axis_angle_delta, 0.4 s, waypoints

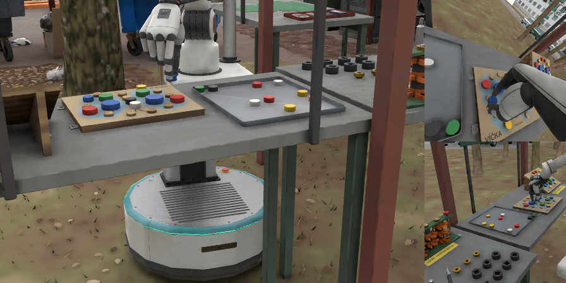R 569 -206 82, 1 1 -100, 89 -46 0, 13, tips 22 42 176, 22 89 178, 9 64 89, -14 61 79, -31 59 72. Camera 2175 -516 483, -90 24 -35, 26 97 -1

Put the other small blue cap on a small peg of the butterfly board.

position: -3.3 -3.7 -1.9; rotation: -0.43 0.32 0.85 1.1; gripper: 0.0; thumb: 0.1 0.7 -0.2; index: 0.1 -0.7 -0.2; middle: 0.0 0.0 0.0; ring: 0.0 0.0 0.0; little: 0.1 0.0 0.0
